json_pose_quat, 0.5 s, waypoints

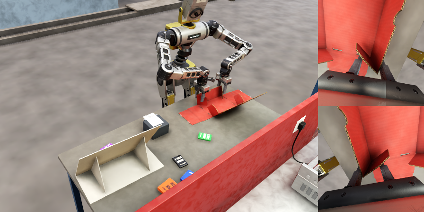R 335 -95 59, 0 -1 -100, 100 -1 0, 46. L 338 117 60, 0 1 -100, -100 1 0, 46. Base. Camera 1434 -1241 1117, -65 48 -59, 57 82 3
{"right": {"position": [0.335, -0.095, 0.059], "rotation": [0.001, 0.709, 0.705, -0.004], "gripper": 0.046}, "left": {"position": [0.338, 0.117, 0.060], "rotation": [0.003, -0.705, 0.710, 0.001], "gripper": 0.046}, "base": [0.000, 0.000, 0.000]}

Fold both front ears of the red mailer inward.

{"right": {"position": [0.338, -0.067, 0.060], "rotation": [0.000, 0.709, 0.705, -0.002], "gripper": 0.000}, "left": {"position": [0.339, 0.089, 0.060], "rotation": [0.001, -0.705, 0.710, 0.001], "gripper": 0.000}}
